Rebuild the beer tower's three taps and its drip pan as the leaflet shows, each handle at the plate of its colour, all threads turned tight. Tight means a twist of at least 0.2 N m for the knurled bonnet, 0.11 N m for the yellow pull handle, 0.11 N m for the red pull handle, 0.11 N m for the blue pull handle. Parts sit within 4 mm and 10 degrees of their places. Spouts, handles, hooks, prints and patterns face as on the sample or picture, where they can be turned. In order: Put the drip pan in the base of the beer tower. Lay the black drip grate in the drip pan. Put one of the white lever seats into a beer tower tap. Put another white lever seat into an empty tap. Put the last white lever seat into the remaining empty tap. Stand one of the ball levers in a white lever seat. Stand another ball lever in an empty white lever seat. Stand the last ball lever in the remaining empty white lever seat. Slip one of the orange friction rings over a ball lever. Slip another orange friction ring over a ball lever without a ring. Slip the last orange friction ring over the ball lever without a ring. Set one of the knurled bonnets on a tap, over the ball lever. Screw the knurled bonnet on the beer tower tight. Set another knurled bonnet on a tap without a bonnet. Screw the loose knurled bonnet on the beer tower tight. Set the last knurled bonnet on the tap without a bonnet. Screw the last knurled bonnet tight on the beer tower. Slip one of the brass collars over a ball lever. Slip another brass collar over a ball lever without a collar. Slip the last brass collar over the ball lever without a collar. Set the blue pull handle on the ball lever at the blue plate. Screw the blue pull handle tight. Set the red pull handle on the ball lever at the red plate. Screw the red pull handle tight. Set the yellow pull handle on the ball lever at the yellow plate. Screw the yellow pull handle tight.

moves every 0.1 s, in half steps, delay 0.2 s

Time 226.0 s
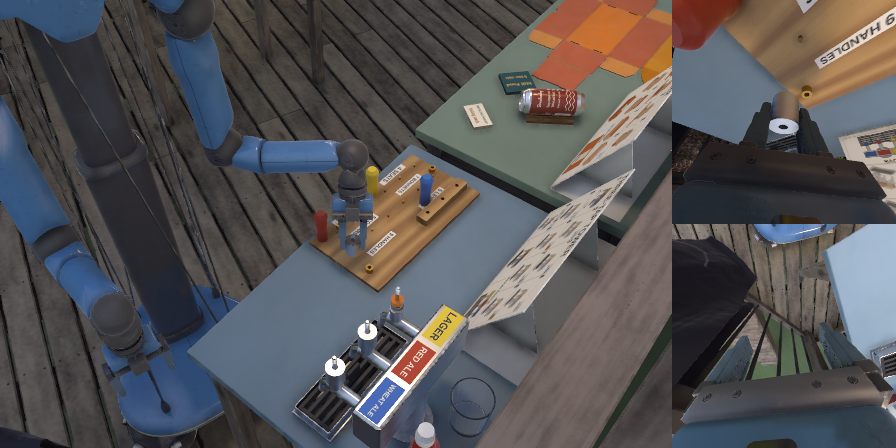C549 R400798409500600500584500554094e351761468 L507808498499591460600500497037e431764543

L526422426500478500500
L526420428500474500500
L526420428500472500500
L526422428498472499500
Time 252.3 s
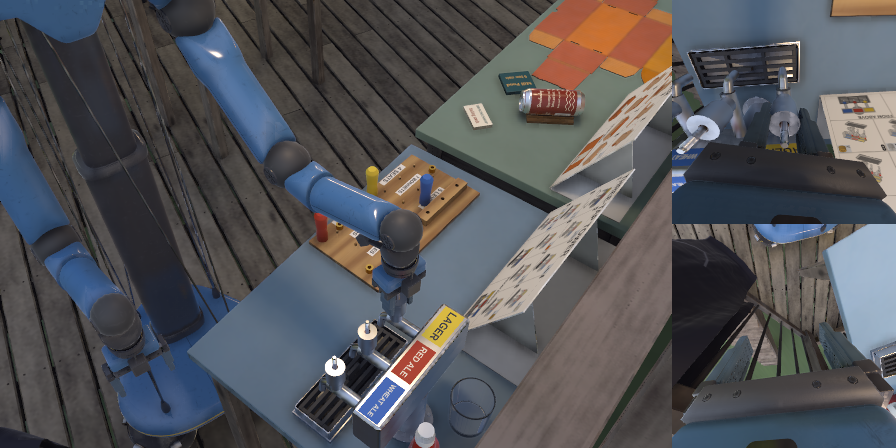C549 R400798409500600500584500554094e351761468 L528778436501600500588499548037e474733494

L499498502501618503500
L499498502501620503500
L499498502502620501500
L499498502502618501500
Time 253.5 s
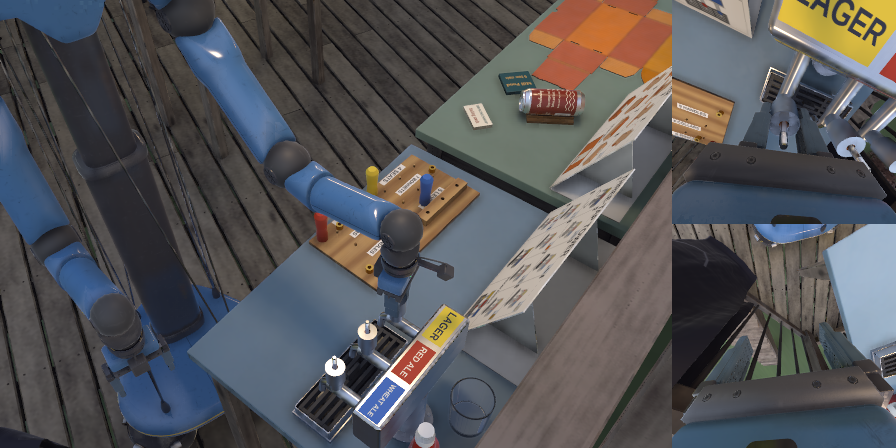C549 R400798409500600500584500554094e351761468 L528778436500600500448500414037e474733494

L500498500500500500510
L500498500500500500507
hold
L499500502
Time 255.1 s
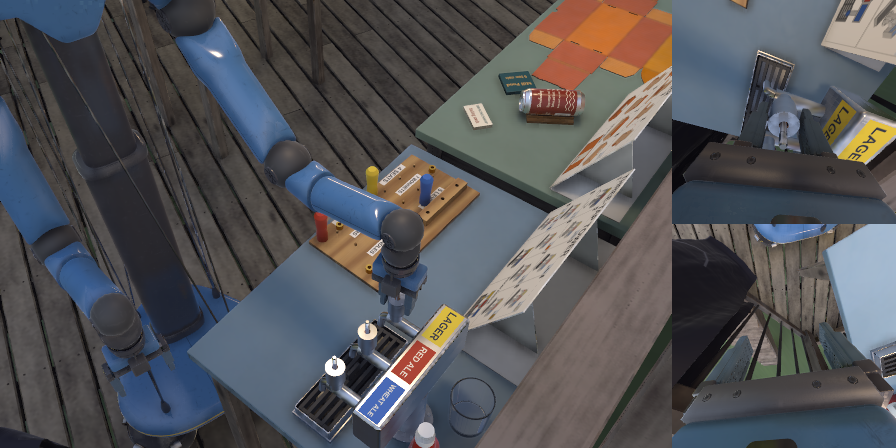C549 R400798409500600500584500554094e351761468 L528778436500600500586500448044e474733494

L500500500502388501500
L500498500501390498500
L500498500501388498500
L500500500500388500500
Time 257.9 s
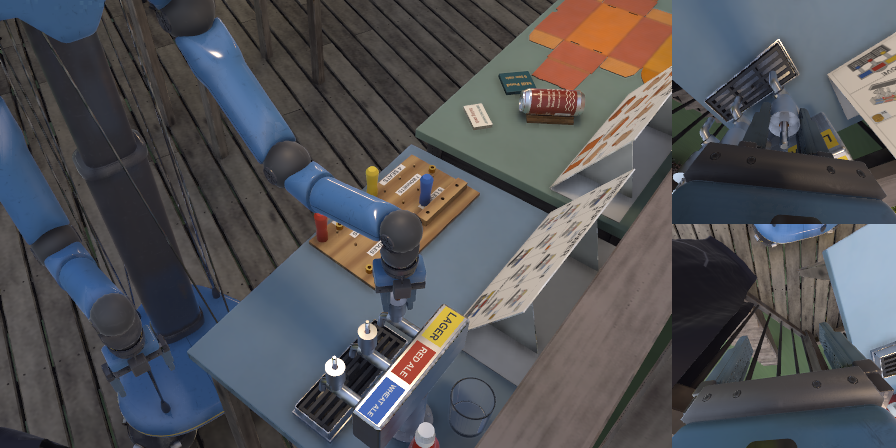C549 R400798409500600500584500554094e351761468 L528778436501600500600499499037e474733494

L499500502499608502500
L499500502501608503500
L499498502501610503500
L499498502502612501500
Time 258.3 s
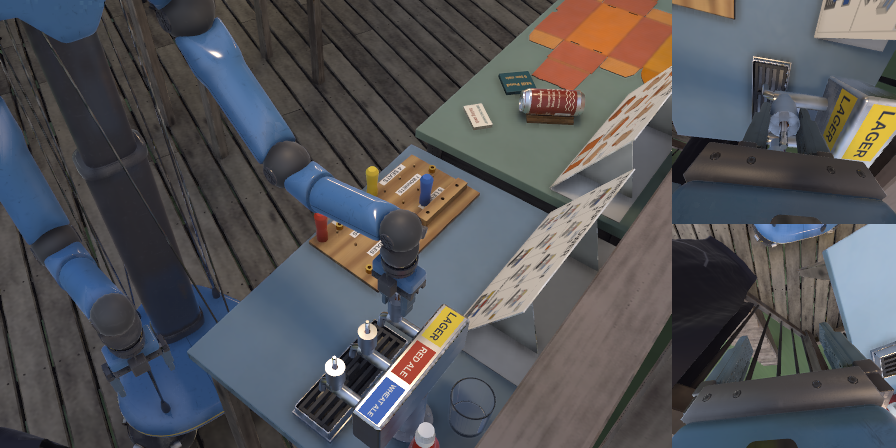C549 R400798409500600500584500554094e351761468 L528778436501600500567499426037e474733494

L499500502500606500500
L499500502500566500500
hold
hold
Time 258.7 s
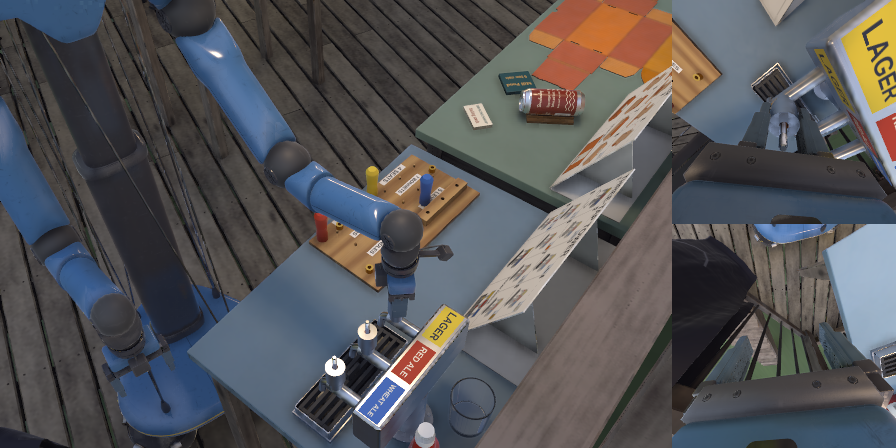C549 R401798409500600500584500554094e351761468 L528778436500600500499500400038e474733494

hold
L497498501499504502510
hold
L497498501500504500500
hold
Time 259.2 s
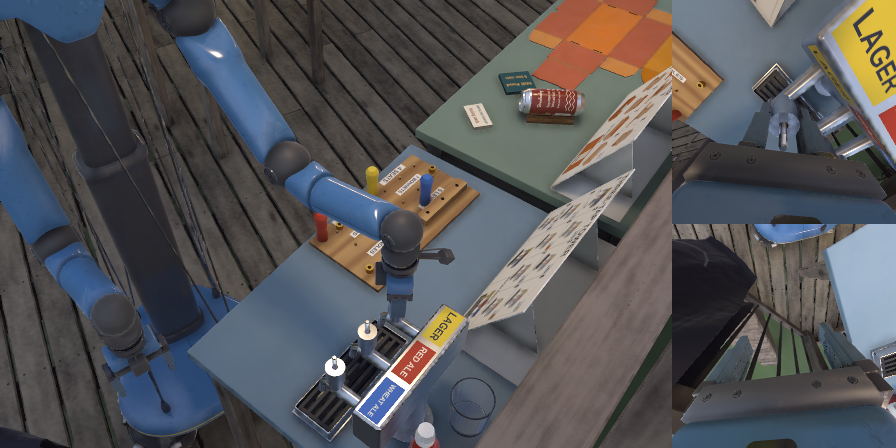C549 R400798409500600500584500554094e351761468 L528778436500600500495500400038e474733494

L499492502
L500482500
L500468500
L500454500
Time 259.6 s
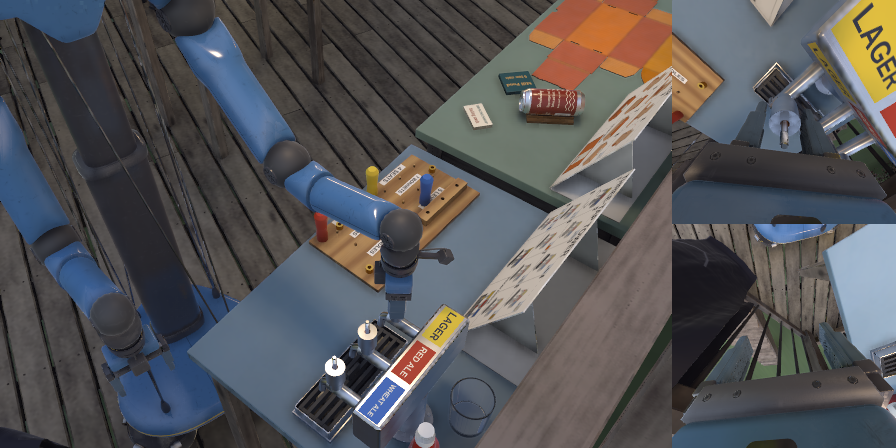C549 R400798409500600500584500554094e351761468 L528778436500600500493500400048e474733494

L502450501
L505456502
L519470511500498500482
L539488522
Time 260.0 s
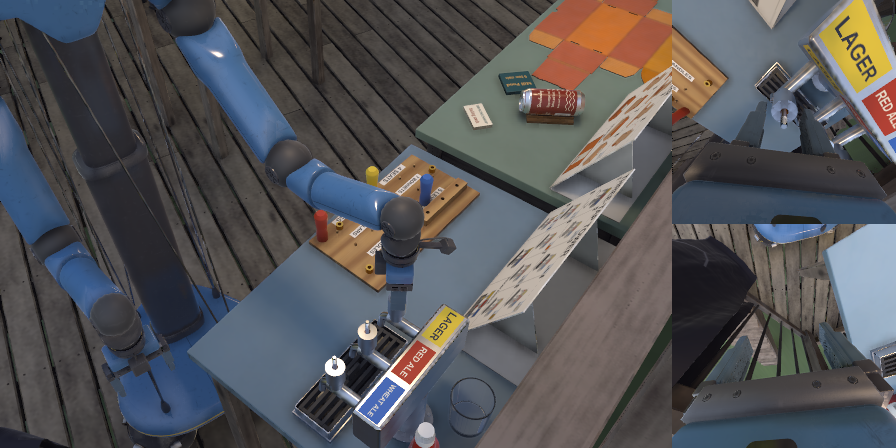C549 R400798409500600500584500554094e351761468 L528769436500600500493500400048e475731493

L554502540500494500500
L564510564501490498500
L559516583500490496500
L548520594500490496500
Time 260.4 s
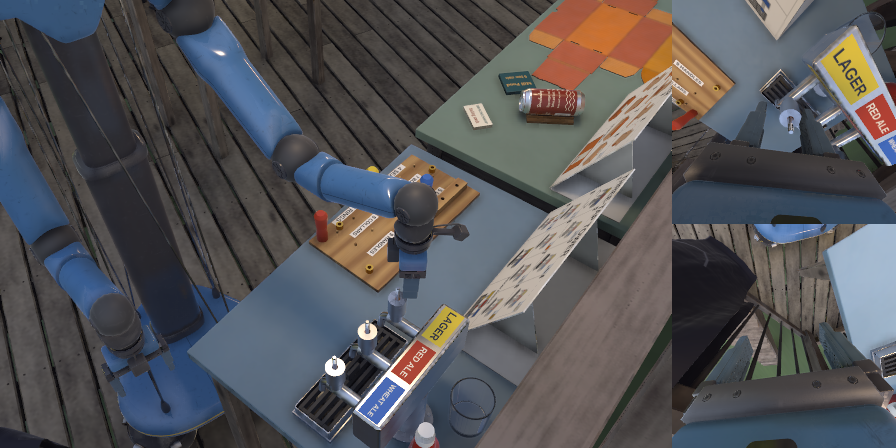C549 R400798409500600500584500554094e351761468 L536765441500600500496500400048e480728494

L537522598500488496500
L530524599500486496500
L525524601500484496500
L522526602502482496500
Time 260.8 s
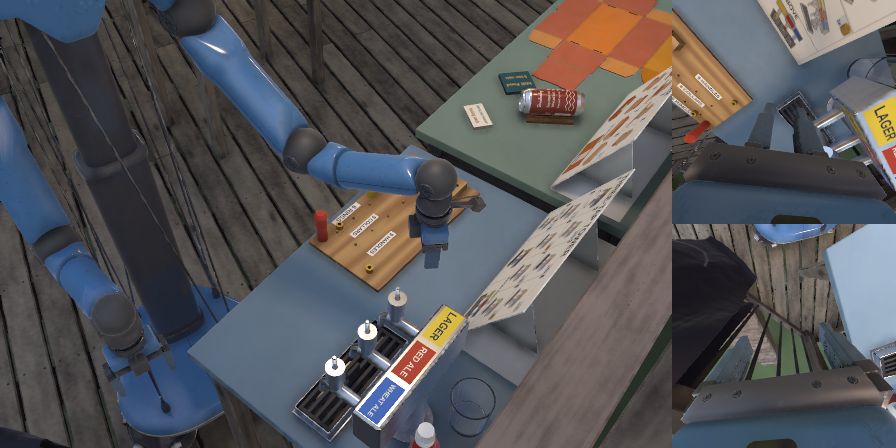C549 R401798409500600500584500554094e351761468 L546769458503600500503500400030e482734505

L522526602502482496500
L520528601500482496500
L518528602500480496500
L518528602502478496500
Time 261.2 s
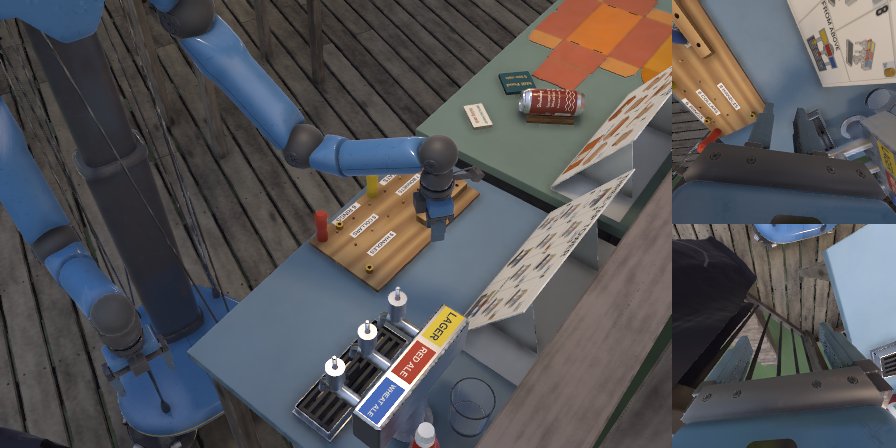C549 R400798409500600500584500554094e351761468 L552775483506600500517499401030e481742517

L516528601502478495500
L516530601502480495500
L513530602504480495500
L513532602504480495500
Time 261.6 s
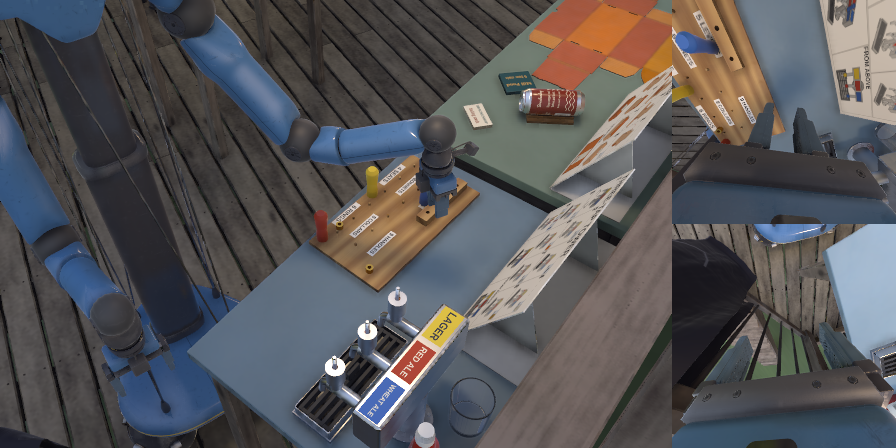C549 R400798409500600500584500554094e351761468 L556782506509600502532499405030e478747528

L513534602504480495500
L514534601504482495500
L512538600504484495500
L510538599502484495500
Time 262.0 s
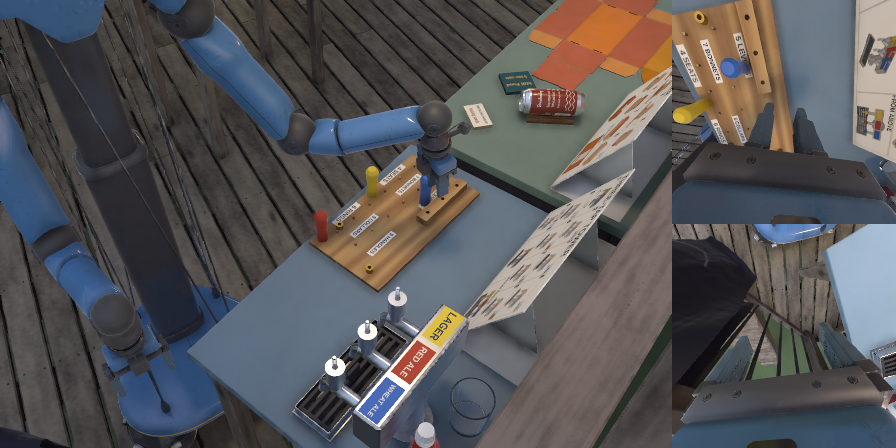C549 R400798409500600500584500554094e351761468 L560789529512599506546499411030e476750537

L509540598502484495500
L509542598503486497500
L509546598503488497500
L508548594503490497500
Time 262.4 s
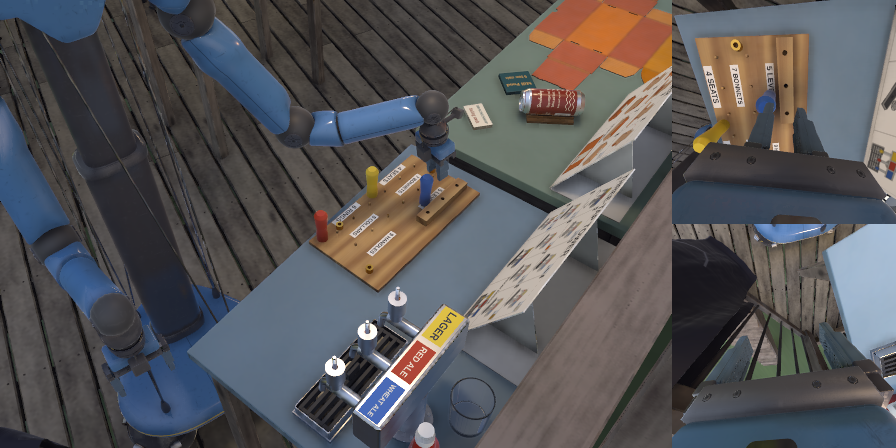C549 R400798409500600500584500554094e351761468 L562798551515598509557499418030e474751544

L507550591503490497500
L506552588502492496500
L505550572501494498500
L502542549
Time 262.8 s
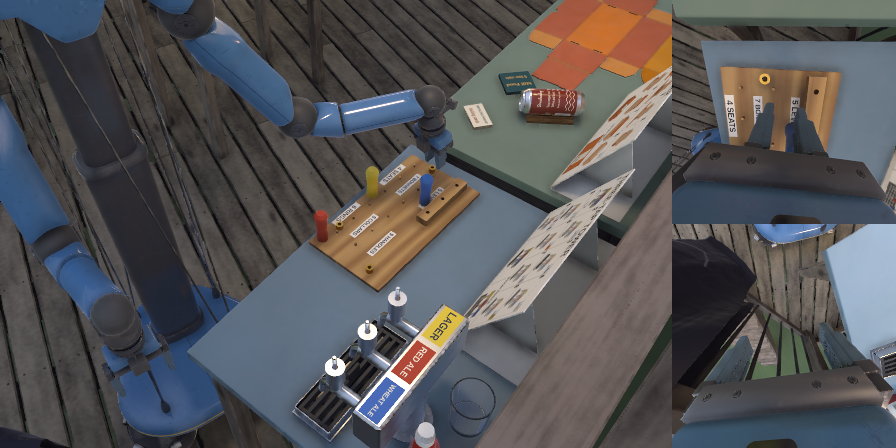C549 R400798409500600500584500554094e351761468 L564809572515598513564500423030e476750552

L501526527
L500510509
hold
hold
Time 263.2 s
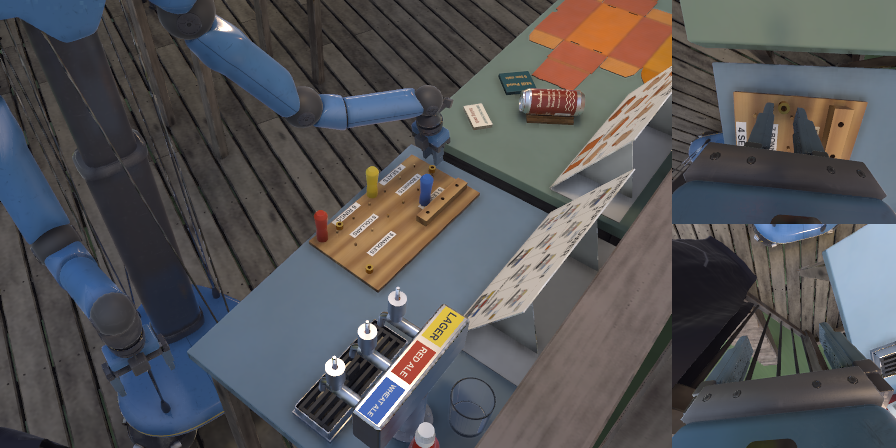C549 R400798409500600500584500554094e351761468 L564818584515598513566500425030e479747557

L500500500
L500504500
L502528501
L504550502
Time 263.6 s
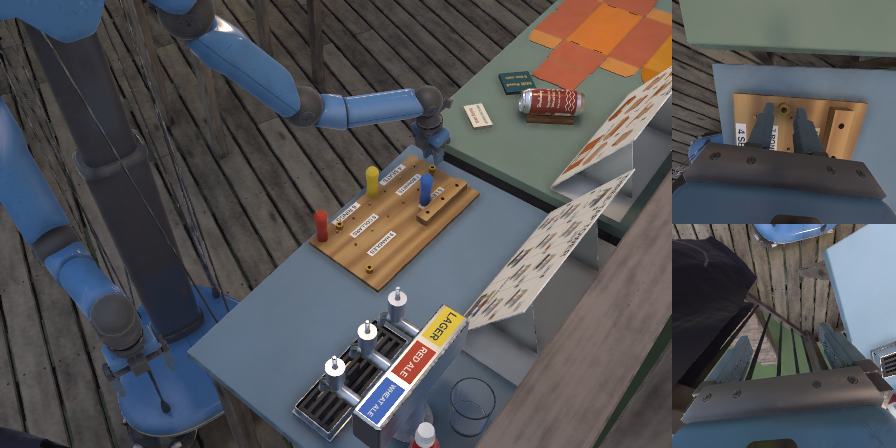C549 R400798409500600500584500554094e351761468 L564818584515598514566500425030e479747557

L502544501500502500500
L502526501
L500512500
hold
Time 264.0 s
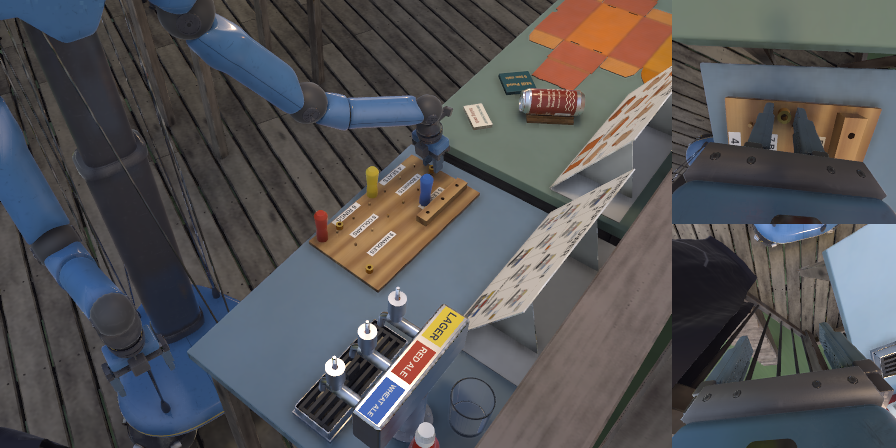C549 R400798409500600500584500554094e351761468 L565825584515598513566500425030e482745558

hold
L498500499500500500486
L500500500
hold
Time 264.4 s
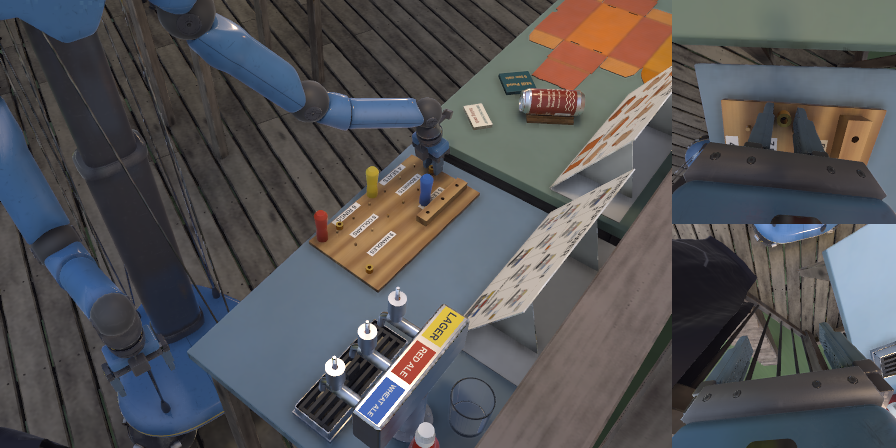C549 R400798409500600500584500554094e351761468 L565828584516598513565500424030e483744558

hold
hold
hold
L498496499
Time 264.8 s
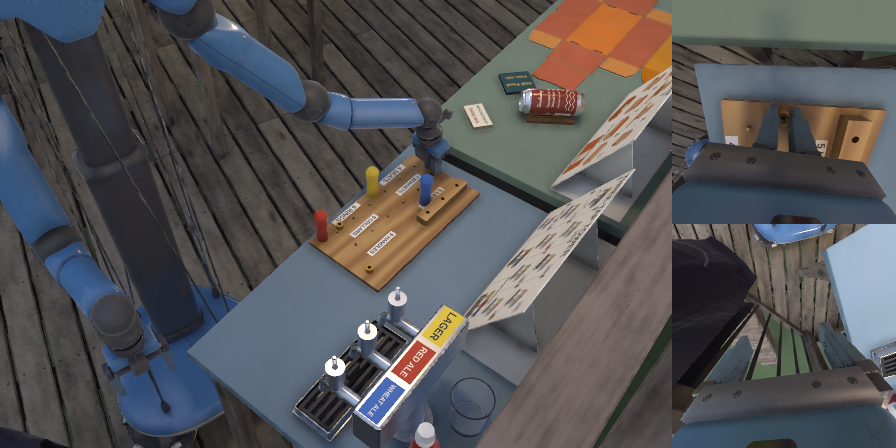C549 R400798409500600500584500554094e351761468 L565828584515598513565500424019e483744558

L500480500501500498496
L499460497
L498436484
L500418467
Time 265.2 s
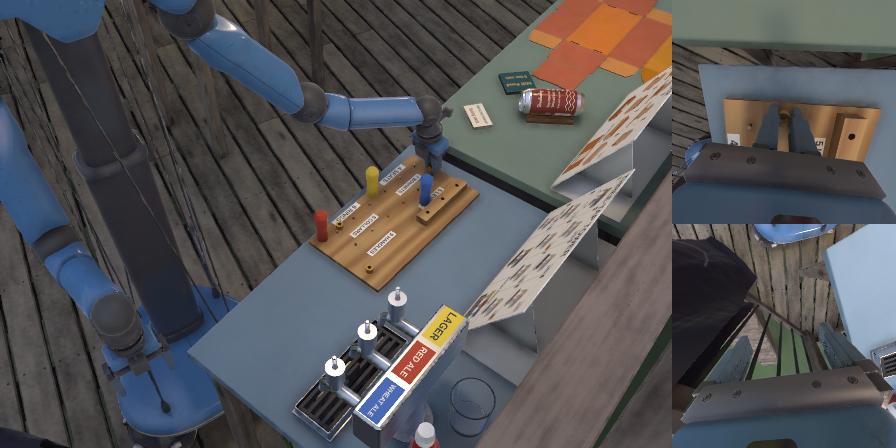C549 R400798409500600500584500554094e351761468 L565825584516598514565500424019e482745557

L498418442
L496428421499500502500
L495438408
L496448402
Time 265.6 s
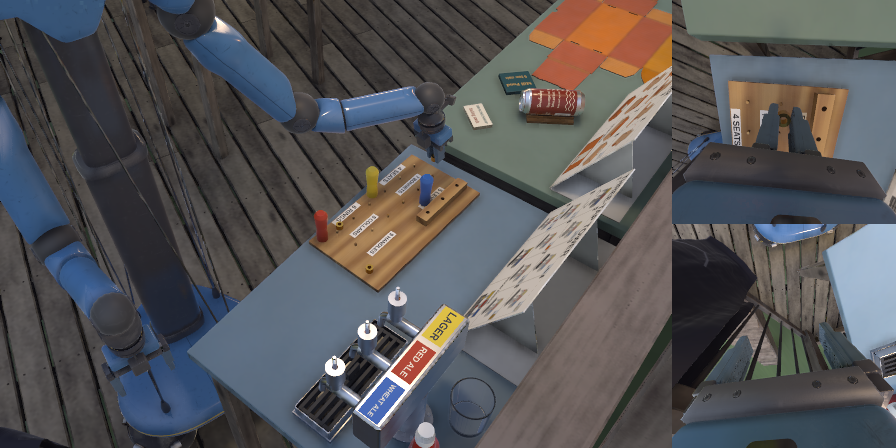C549 R400798409500600500584500554094e351761468 L565808574517598514565500424018e477749554

L496456397
L494458396
L492462396
L492464396
